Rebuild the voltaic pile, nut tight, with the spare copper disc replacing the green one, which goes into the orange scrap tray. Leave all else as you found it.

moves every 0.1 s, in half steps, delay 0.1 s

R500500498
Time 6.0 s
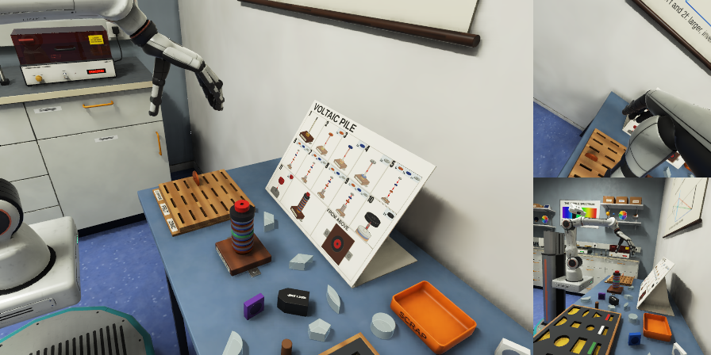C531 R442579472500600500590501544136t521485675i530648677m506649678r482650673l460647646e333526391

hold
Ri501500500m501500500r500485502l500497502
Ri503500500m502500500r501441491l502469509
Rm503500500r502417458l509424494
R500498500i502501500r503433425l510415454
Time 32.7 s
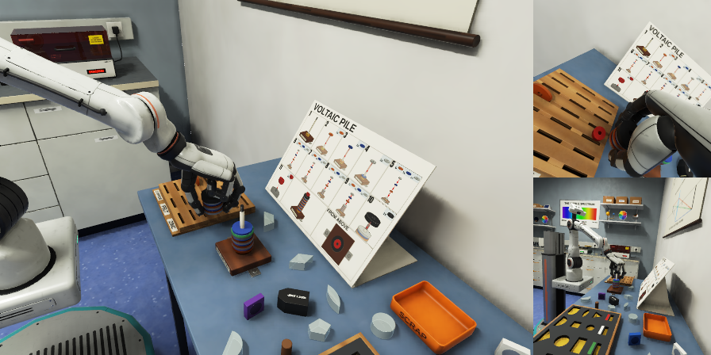C531 R464625424500600499591500541041t521535677i534598678m508598678r486561579l469559572e339525400

R500498500
R495498511
R488498523
R485500532
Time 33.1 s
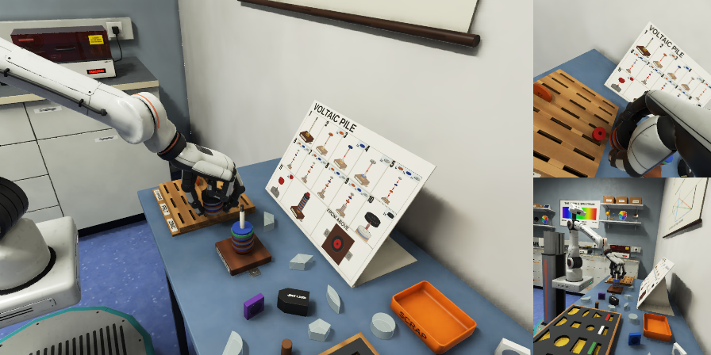C531 R463626425500600500591500541041t521535677i534598678m508598678r486561579l469559572e338525400

R485502536
R487510531
R490518521
R495520511
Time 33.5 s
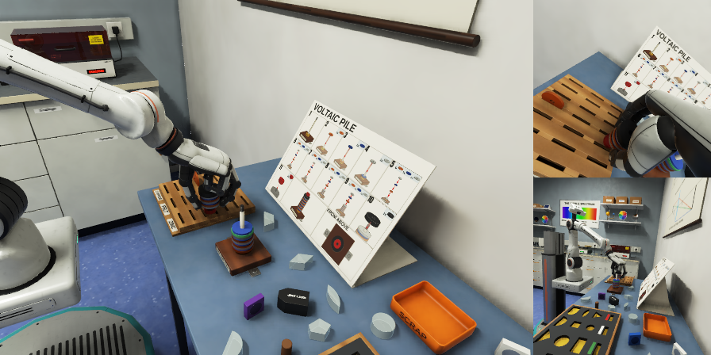C531 R460628432500600499591500541041t521535677i534598678m508598678r486561579l469559572e337525399

R498516502
R498508500
hold
hold
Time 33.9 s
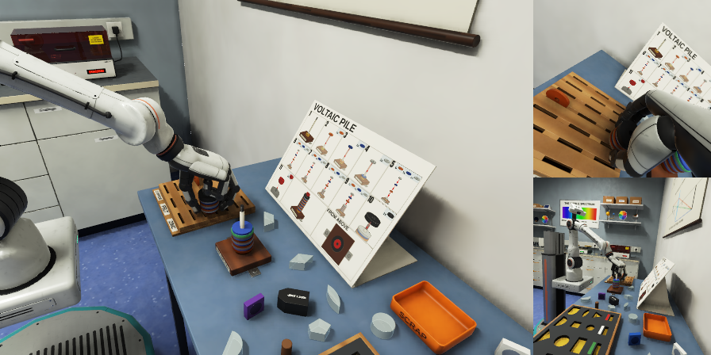C531 R460631433500600499591500541041t521535677i534598678m508598678r486561579l469559572e338525399

hold
R500500498t501515497i499493499m500492498
Rt500505499i500498499m500497499
R500500500t500499500i500501500m500501500
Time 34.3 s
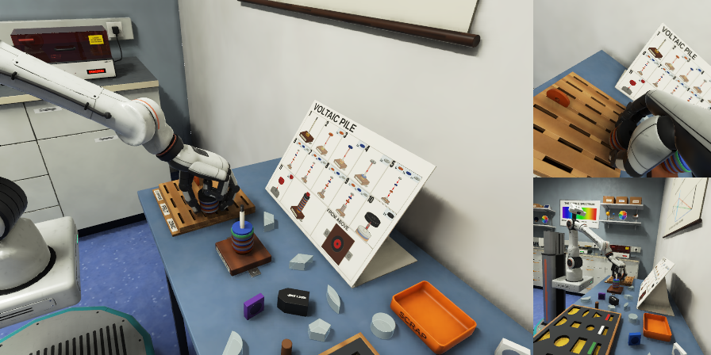C531 R460631433500600500591500541042t521535677i534598678m508598678r486561579l469559572e338525399

Rt500499500i500501500m500501500
Rt500499500i500502500m500502500
Rt500498500i500503500m500502500
Rt500494500i500506500m500505500r500499502l500499502
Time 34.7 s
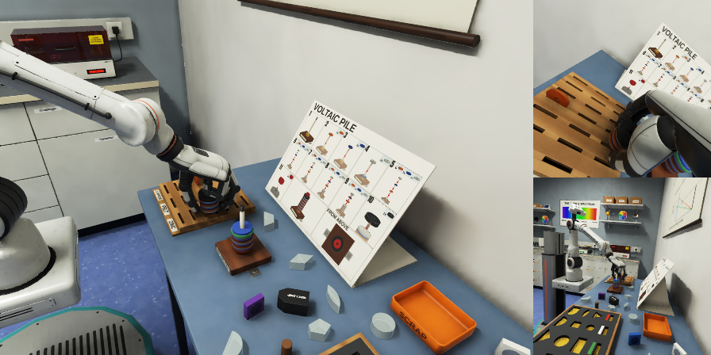C531 R460632433500600500591500541047t521532677i534601678m508600678r486561579l469559572e339525399

R500496498t500490499i500508500m500508499r500496505l501496504
R500480498t500493500i500505500m500506500r500497508l500499506
R500458500t500497500l502497506
R498440500m501501500l501499507
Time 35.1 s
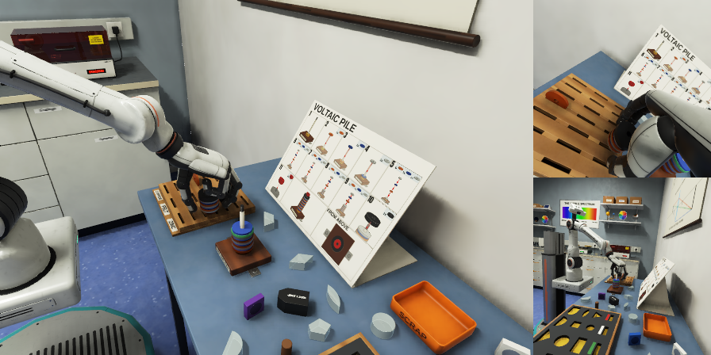C531 R460627433501600500591500541063t521524677i534608678m508608678r486557587l469556578e337525399

R500428498t500501500r500500503l501499506
R503428492500504500500r500500503
R509440485500510502500r500500503
R519448472500522502500r500500503
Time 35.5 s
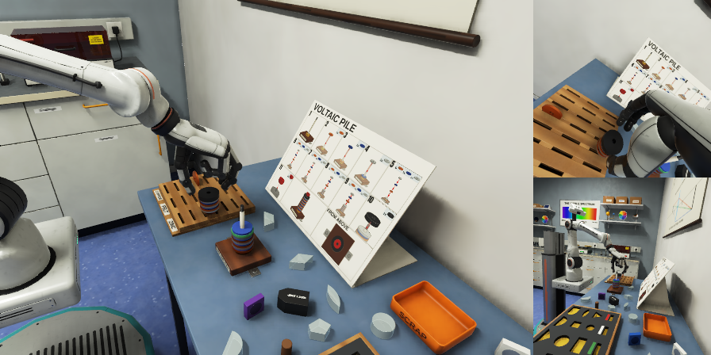C531 R461612431501600500593499537062t521525677i534608678m509608678r486557591l470555584e332526398

R530454457500532502500r500500503
R537458446500540500500
R542458438498546500500
R544462434498550500500
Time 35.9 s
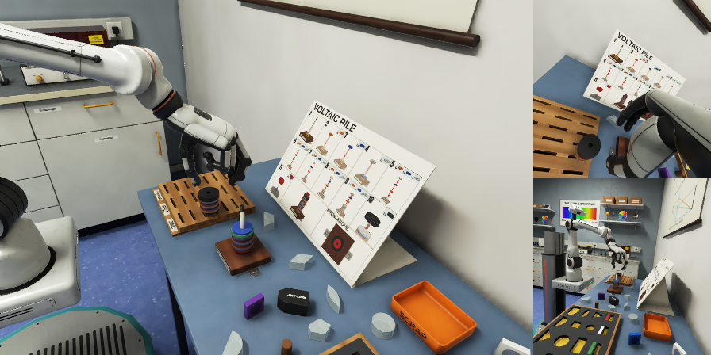C531 R469603420500600501600500508062t521525677i534608678m509608678r486557594l470555584e334526399

R546470433498550500500
R548478433498550500500
R546486435498550498500
R541500442496546498500
